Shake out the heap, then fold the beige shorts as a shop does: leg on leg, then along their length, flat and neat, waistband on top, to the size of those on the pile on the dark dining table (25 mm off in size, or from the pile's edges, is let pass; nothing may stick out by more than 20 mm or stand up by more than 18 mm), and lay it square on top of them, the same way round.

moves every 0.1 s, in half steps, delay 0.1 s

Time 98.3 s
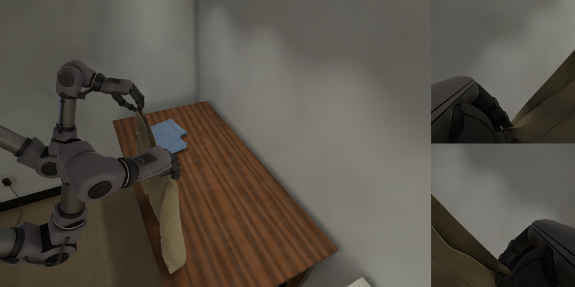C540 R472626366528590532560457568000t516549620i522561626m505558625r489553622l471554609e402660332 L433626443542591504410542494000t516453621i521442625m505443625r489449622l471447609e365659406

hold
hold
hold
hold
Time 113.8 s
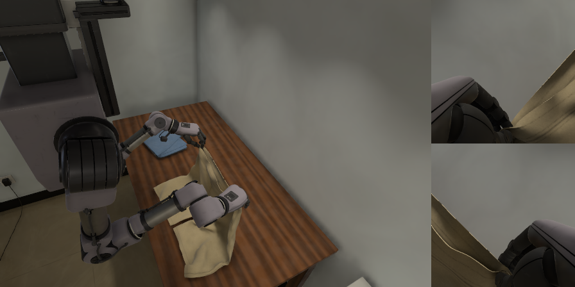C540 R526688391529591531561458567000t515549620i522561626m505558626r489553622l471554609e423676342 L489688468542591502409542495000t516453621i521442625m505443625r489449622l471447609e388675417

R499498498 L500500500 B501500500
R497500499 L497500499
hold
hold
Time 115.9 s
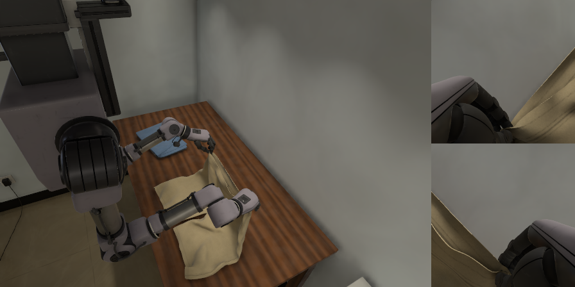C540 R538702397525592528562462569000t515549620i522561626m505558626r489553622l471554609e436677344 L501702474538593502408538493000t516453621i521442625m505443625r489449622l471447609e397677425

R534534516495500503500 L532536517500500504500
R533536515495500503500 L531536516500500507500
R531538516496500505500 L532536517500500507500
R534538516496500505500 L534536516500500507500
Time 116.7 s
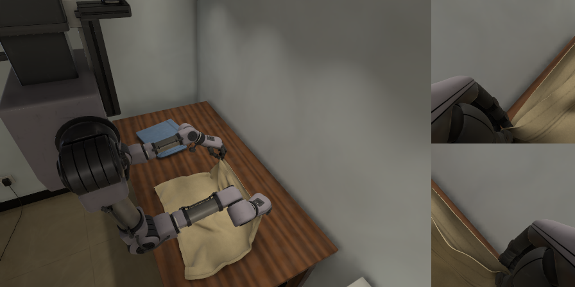C540 R553719404519596522563471572000t515549620i522561626m505558625r489553622l471554609e455676351 L515719481529596502405529493000t516453621i521442625m505443625r489449622l471447609e413676436

R532538517493500504500 L531538516501500509500
R530538514494500506500 L530538514501500509500
R530540514494502506500 L530540514500500507500
R530540514493502504500 L529540515500498507500
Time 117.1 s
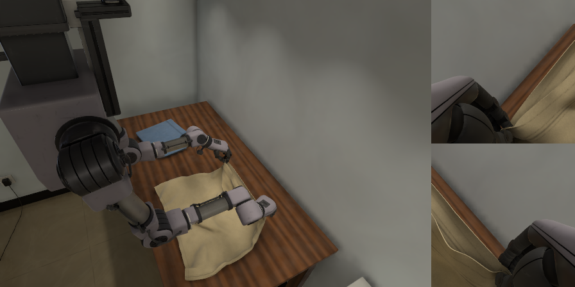C540 R560728407515597517564477573000t515549620i522561626m505558625r489553622l471554609e464673356 L522727484523597502403523493000t516453621i521442625m505443625r489449622l471447609e422673441

R526542514493500504500 L526542514499500510500
R525542513492500505500 L525542513499500510500
R524544511492500505500 L524544511499500510500
R520538509494500506500 L518538510501500509500
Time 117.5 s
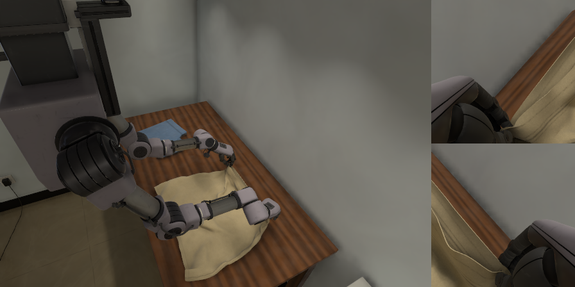C540 R566737410511599512566484574000t515549620i522561626m505558625r489553622l471554609e475669361 L527737487516599501402516493000t516453621i521442625m505443625r489449622l471447609e432669447

R513534506494500506500 L513532506500500507500
R509526504495500503500 L509526504500500504500
R507518503497500502500 L505518504500500504500
R503510501 L501510502
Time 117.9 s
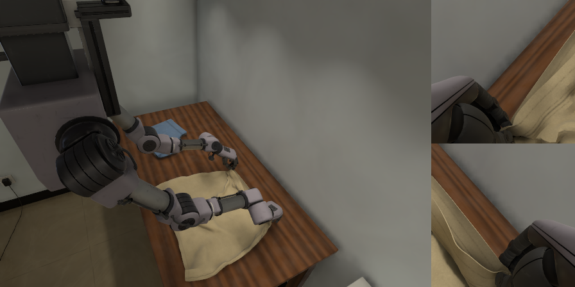C540 R568744412508599508566489574000t515549620i522561626m505558625r489553622l471554609e482664364 L530743489512599501401512493000t516453621i521442625m505443625r489449622l471447609e438665450

hold
L500500500
R500500500
hold
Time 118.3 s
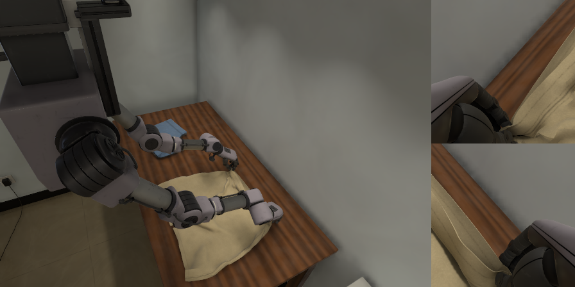C540 R569744412507599508566489574000t515549620i522561626m505558625r489553622l471554609e482664364 L530744489511599501401511493000t516453621i521442625m505443625r489449622l471447609e439665451

hold
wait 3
B504500500
B517500500
B532500500
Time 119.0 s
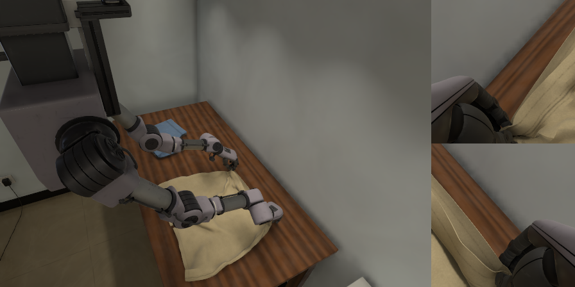C540 R569745412507599508566489574000t515549620i522561626m505558625r489553622l471554609e483664364 L530744489511599501401511493000t516453621i521442625m505443625r489449622l471447609e439665451

B542500501
B542500501
B533500500
B516500500
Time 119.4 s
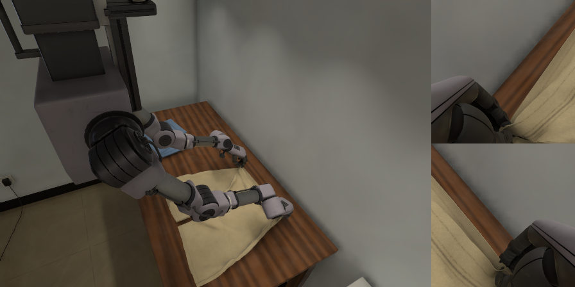C540 R585744420507599508566489574000t515549620i522561626m505558625r489553622l471554609e500664373 L547744497511599501401511493000t516453621i521442625m505443625r489449622l471447609e456665459

hold
hold
hold
hold
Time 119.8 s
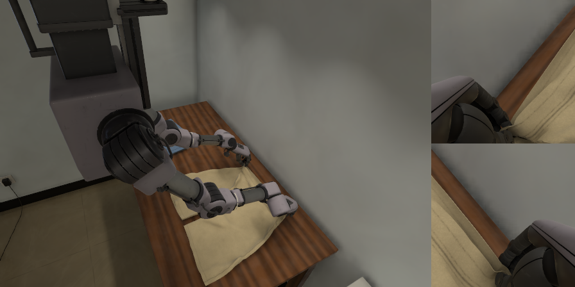C540 R586745421507599508566490575000t515549620i522561626m505558625r489553622l471554609e501664373 L548744497510599501401510493000t516453621i521442625m505443625r489449622l471447609e457665459

hold
hold
L500498500
hold
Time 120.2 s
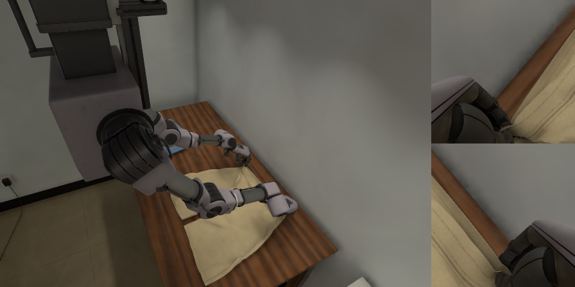C540 R586744421507599508566489574000t515549620i522561626m505558625r489553622l471554609e501664373 L548744497511599501401511493000t516453621i521442625m505443625r489449622l471447609e457665459

L500500500
R500504500497502502500 L500504500499498503500
R503506501496504505500 L501506502499496506500
R504506502494504506500 L502506503500496507500
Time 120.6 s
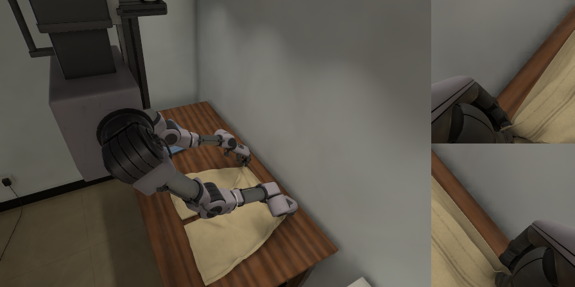C540 R586745421506600507567491574000t515549620i522561626m505558625r489553622l471554609e502663374 L548744497509600500401509492000t516453621i521442625m505443625r489449622l471447609e458664460

R503508501494504506500 L502508503499496510500
R502508499493504504500 L501510502499496510500
R503508501492504505500 L502508503499496510500
R503508501493504507500 L502510503501496509500
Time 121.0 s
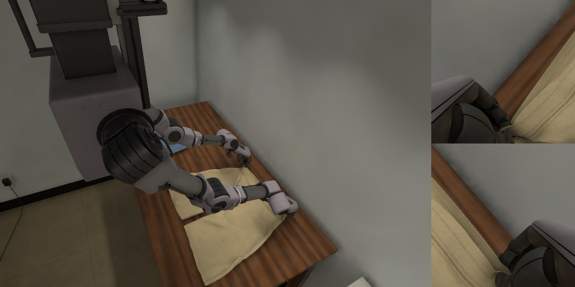C540 R587747421502600502569497572000t515549620i522561626m505558625r489553622l471554609e505659377 L548746498503600500401503489000t516453621i521443625m505443625r489449622l471447609e462661461

R504508500494504506500 L502508503500496507500
R503506498495504503500 L501506502500496507500
R502504499495502503500 L499504503
L499502503499498503500
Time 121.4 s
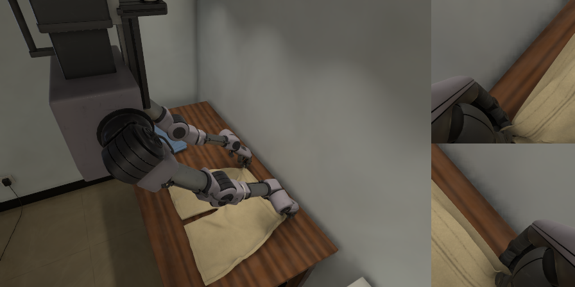C540 R587748421498600498571503570000t515549620i522561626m505558625r489553622l471554609e510655380 L549748498498600499401498486000t516453621i521443625m505443625r489449622l471447609e466657462

L498502501
L498500501501500502500
hold
hold
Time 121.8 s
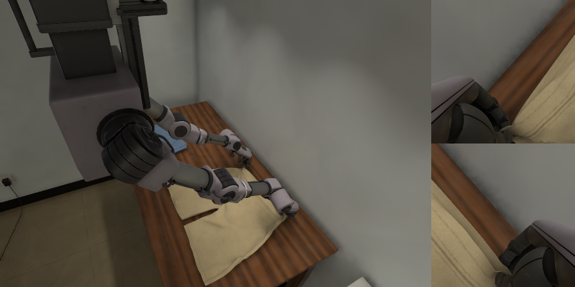C540 R587748421497600497571504570000t515549620i522561626m505558625r489553622l471554609e510654380 L549748498496600499401496485000t516453621i521443625m505443625r489449622l471447609e467657462

L500498500500500500500
hold
hold
hold
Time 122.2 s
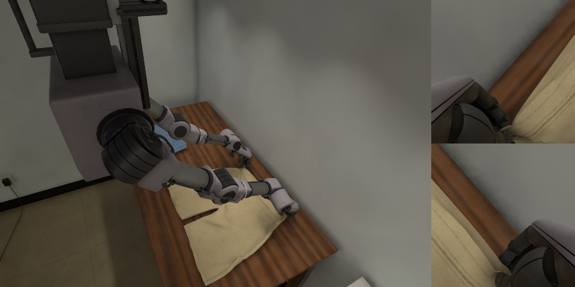C540 R587748421497600497571504570000t515549620i522561626m505558625r489553622l471554609e510654380 L549748498496600499401496485000t516453621i521443625m505443625r489449622l471447609e467657462

Rt503519490i498481492 L498502501t503478489i499517493m500509496r500499500l500499500
Rt502507497i499489496m500497498r499506500l499505500 Lt501491495i499509496m500502497r499494500l499494501
Rt500487503i500502499m500506500r499511500l497513500 Lt500511501i500495499m500493499r499486501l498490500
Rt500476504i501509499m500511499r499515500l497516500 Lt499523503i501488500m500488500r498482501l497487500
Rt499474504i501510500m500512500r499509499 Lt499525504i501487501m500488501r499488500
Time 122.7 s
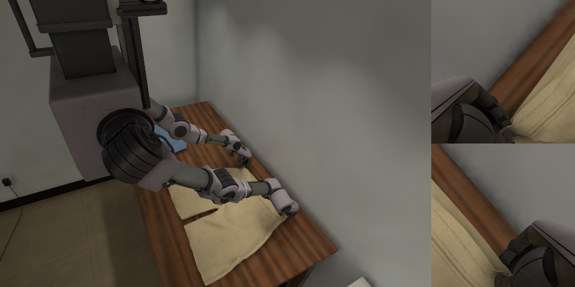C540 R588748420498600497571504570010t516539622i522563625m505563625r488563622l468565610e510654380 L549748498496600499401496485010t516462622i522438624m505436625r488436622l469438610e467657462

Rt499483502m500507500r499508500l499506500 Lt499517502m500493500r499494499l498493500
Rt500494500i500502500 L502500499t500505501i500497501m500498500r500498499l499495500
hold
Rt500501500 Li500501500
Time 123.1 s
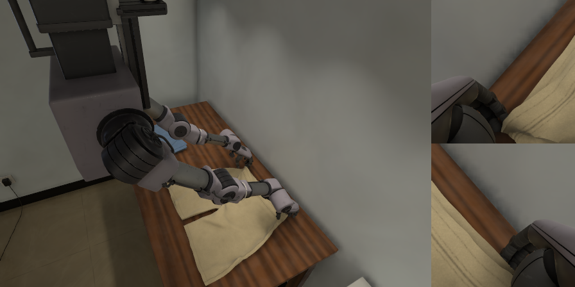C540 R588748420497600497571504570032t515523624i523570625m505570625r487570622l467571610e510654380 L549748498496600499401496485033t515477625i523429626m505430625r487430621l467430610e467657463

Lt500499500
hold
Rt500504500i500498500m500499500r500496500l501497500
Rt501508499i500496500m500498500r501494500l501495500
Rt500506499
Lt500501500i500499500m500499500r500498500l500498500
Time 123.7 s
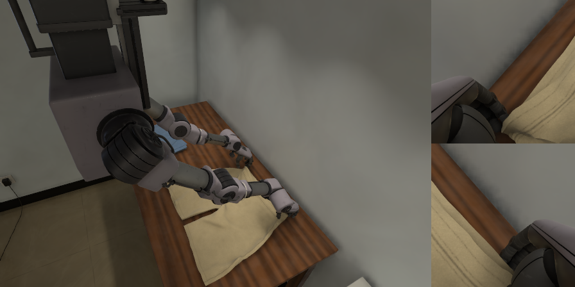C540 R587748421497600497571504570024t516529624i522567625m505569625r488565622l468567610e510654380 L549748498496600499401496485032t515476625i523430626m505430625r487430621l467430610e467657462

R500496500t500496500i500503500m500502500r500503500l499503500 L498498501t500505500i500495500m500495500r500495500l499495500
R498492501t500490501i501508500m500507500r499510500l498509500 L498494501t500508500i501493500m500493500r499493500l498492500
R497490499t500487501i501511500m500509500r499510500l498511500 L498492501m500494500l499494500
R500490500r499510500l498509500 L500490500
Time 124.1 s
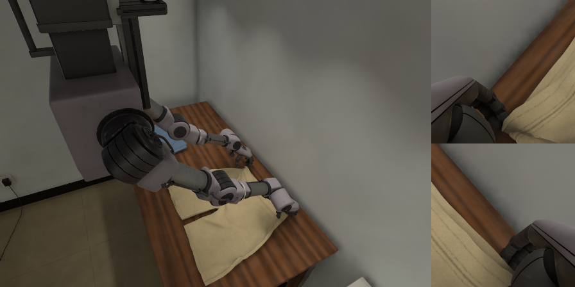C540 R587747421497600497571504570034t515524624i523572625m505573625r487571622l467572610e509656379 L549747498497600499401496485043t515482625i523424626m505424625r487424622l466423610e466657462

R502488499 L502486499
R501482502r500503500 L502482499
R500476500t500499500 L500478500
R500476500 L497478499
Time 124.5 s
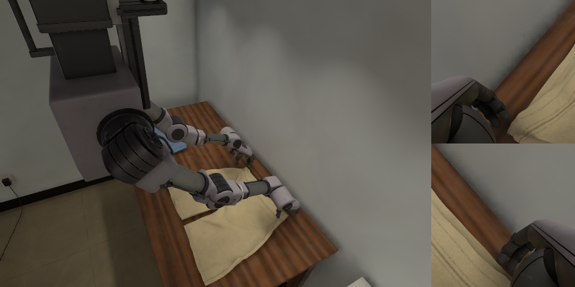C540 R587744421498600497571504570046t515517624i523578625m505578625r486578622l465578610e506658378 L549744498496600499401496486047t515484625i523423626m505422625r486422621l465422610e464659461

R500486500 L500486500
hold
R500500500
hold
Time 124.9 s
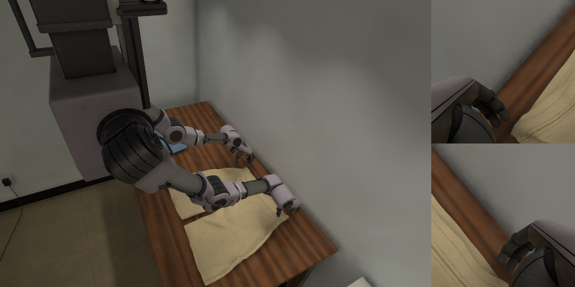C540 R587741421497600497571504570047t515516624i523578625m505578625r486578622l465579610e504660377 L549741498496600499401496486047t515484625i523423626m505422625r486422621l465422610e462661460

R499496498t500497500i500502500m500502500r500502500l500502500 L497496499i500499500m500499500r500499500l500499500
R497488495500502500500 L494486499t500502500i500497500m500497500r500497500l499497500
R492476491499502503500i500502500m500502500r500502500 L489474498499498503500
R486460485498504504500 L482460495
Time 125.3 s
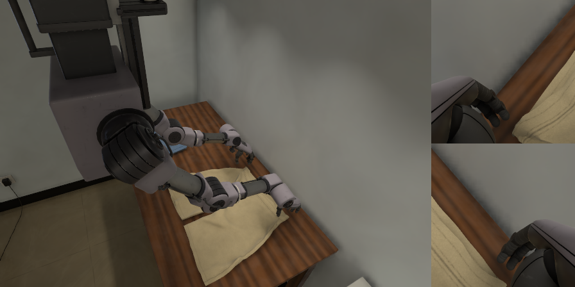C540 R587739420497600497572504570051t515514624i523579625m505579625r486580622l465580610e502661377 L548739498496600499401496485049t515485625i523421626m505421625r486421621l465420610e461662459

R483448480497504502500 L475450495500498504500
R478444476498504504500 L468442494500496507500
R476440473496506505500 L465438494499496506500
R474440471496506505500 L463440495499496506500
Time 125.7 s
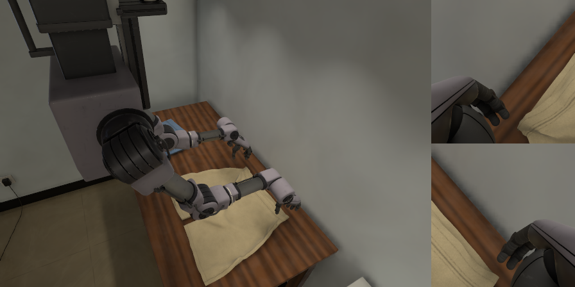C540 R582726415495600495574507567052t515513624i523580625m505580625r486580622l465580610e493668373 L541726497493600499402493483051t515486625i523420626m505419625r486420621l465419610e453668453

R469448470496504505500 L459448495497496507500
R468452468496504505500 L456452495499496506500
R469454466498504504500 L454454494500496504500
R467456464499504503500 L451456493
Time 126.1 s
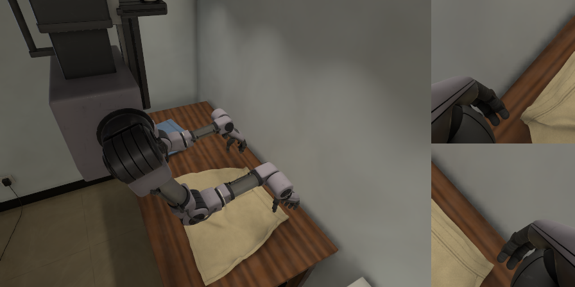C540 R575715408492599493576510564052t515513624i523580625m505580625r486580622l465580610e486671370 L531715496490599498403490480051t515486625i523420626m505419625r486420621l465419610e446671449

R464456462498504504500 L448456493498496504500
R461460461498504504500 L447458496498496504500
R461460461498504504500 L446460497498496504500
R459462458498504504500 L441462497
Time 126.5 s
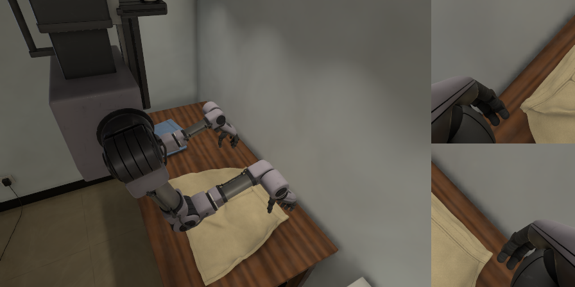C540 R568707400491599493578512562052t515513624i523580625m505580625r486580622l465580610e480673367 L521707494488599497403488477051t515486625i523420626m505419625r486420621l465419610e441673446

R458462456 L438462497499496503500
R457464454498504501500 L436462496500496504500
R454466454498504504500 L436466496499496506500
R453468452498504504500 L432470498498496504500
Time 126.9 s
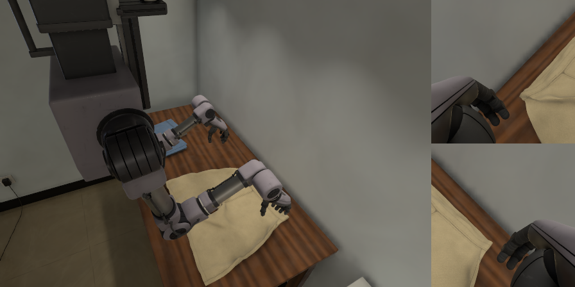C540 R558699391489599492580513559052t515513624i523580625m505580625r486580622l465580610e474676361 L508699493487599497404486475051t515486625i523420626m505419625r486420621l465419610e433675444

R452470450498504504500 L430472497499496503500
R448474448498504504500 L424474496499496503500
R449478450498504504500 L427478497498496504500
R453482452 L432480498
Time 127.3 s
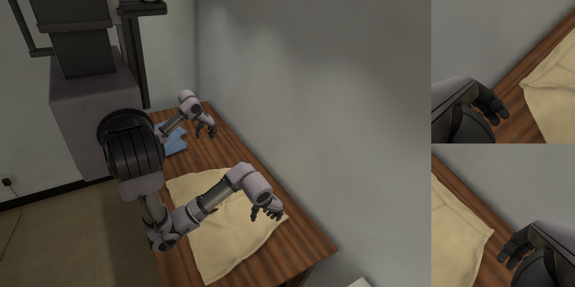C540 R547693380487599491581516557052t515513624i523580625m505580625r486580622l465580610e467677353 L492693493485599496405485472051t515486625i523420626m505419625r486420621l465419610e422677445

R458484456499502503500 L438484499499498503500
R467490467499502503500 L454492499499498503500
R479494478498502501500 L469494501499498503500
R492498491 L487496501
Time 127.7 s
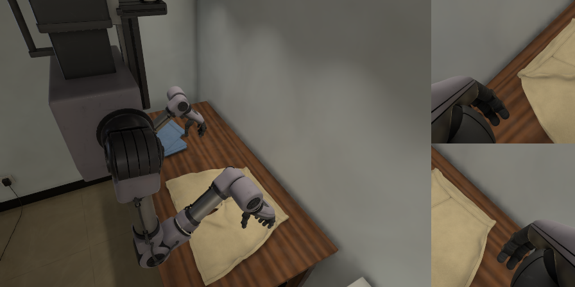C540 R539690372486599491582517555052t515513624i523580625m505580625r486580622l465580610e461678341 L480690492484599495406483470051t515486625i523420626m505419625r486420621l465419610e409678449

hold
hold
hold
B500501499
B500504494
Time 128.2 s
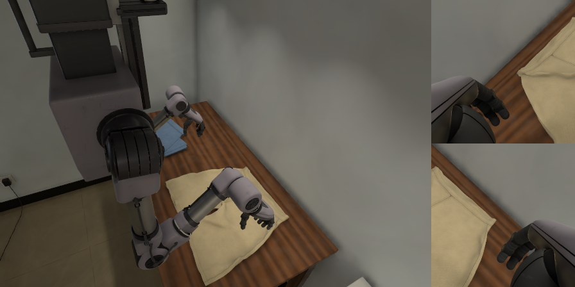C540 R538690371486598490582517555052t515513624i523580625m505580625r486580622l465580610e460678340 L479689492483598495406483470051t515486625i523420626m505419625r486420621l465419610e408678450

B499510487
R498500501 B499516478
B498523469
B498529460
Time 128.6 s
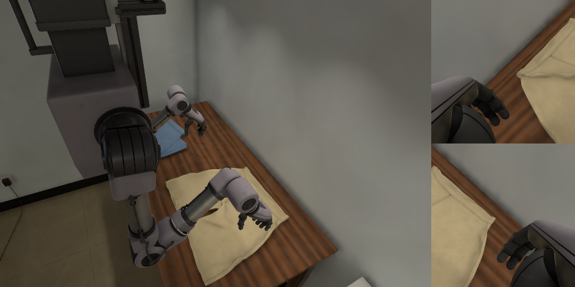C540 R536690370485598491584517552052t515513624i523580625m505580625r486580622l465580610e456678342 L481689494483598496405482473051t515486625i523420626m505419625r486420621l465419610e408678454

L498500501 B498535452
B499539446
B499544439
B498548434
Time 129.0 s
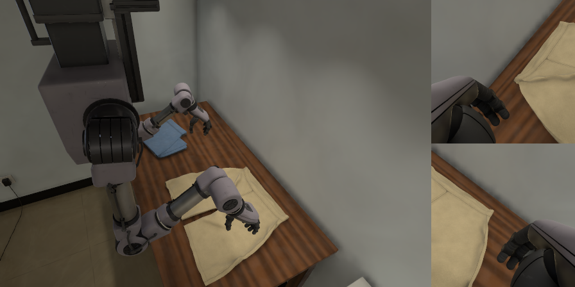C540 R525690368484599493590517540052t515513624i523580625m505580625r486580622l465580610e443678351 L488690498482598498402482487051t515486625i523420626m505419625r486420621l465419610e410678468

R500500500500500500500 B498553427
B499554425
B499556422
B499558419
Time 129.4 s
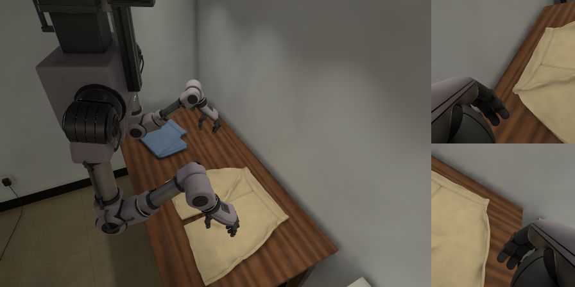C540 R508690368483599497596517520052t515513624i523580625m505580625r486580622l465580610e424678368 L499690503482598502402482507051t515486625i523420626m505419625r486420621l465419610e417678490

B499561416
R501500502 B499561416
B499561416
B499558419
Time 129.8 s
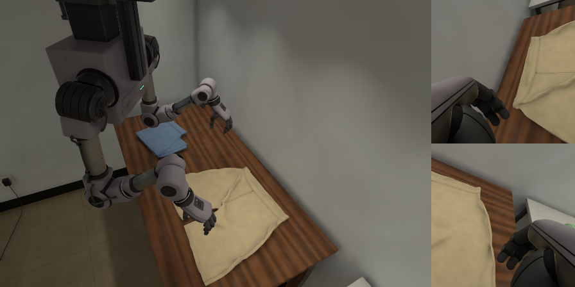C540 R487690374483599502598517493052t515513624i523580625m505580625r486580622l465580610e405678400 L516689506484598507408482534051t515486625i523420626m505419625r486420621l465419610e435678518

B499558420
B499555424
B499553428
B498550431
